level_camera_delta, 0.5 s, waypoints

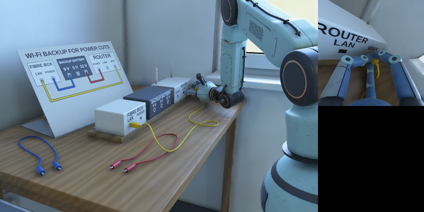R 154 317 1289, -48 10 87, 87 -6 49, 4, tips 0 -5 141, 12 5 145, -11 5 144. Base. Camera 1144, 0 29 96, 100 0 0

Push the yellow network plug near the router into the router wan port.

R498500502500499500513t500514491i471486478m527486480 B500500500
